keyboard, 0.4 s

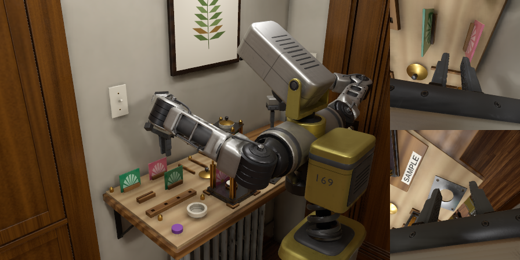R 336 519 1324, 0 100 0, 100 0 0, 48. L -125 573 1205, 1 100 0, -67 0 74, 21. Base. Camera 702, -1 37 93, 100 2 0

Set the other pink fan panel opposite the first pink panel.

L> a31 f17 w12
